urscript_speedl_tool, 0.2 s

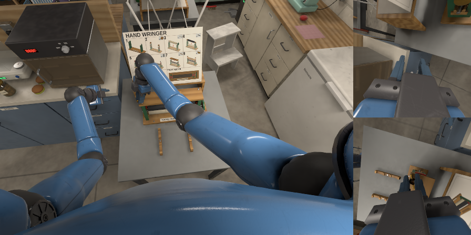R -191 685 476, -27 95 -17, -54 0 84, 17. L -390 726 532, 18 79 59, 15 57 -81, 39. Base. Head -7 62. Camera 930, 0 88 47, 100 0 0

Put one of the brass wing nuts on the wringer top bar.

speedl(in_tool([-0.015, -0.004, 0.014, 0.00, 0.00, 0.00]), a=5) # right
rq_move(225) # right
speedl(in_tool([0.000, 0.000, 0.000, 0.00, 0.00, 0.00]), a=5) # left
rq_move(148) # left
set_base([0.000, 0.000, 0.00])
set_head([0.00, 0.00])
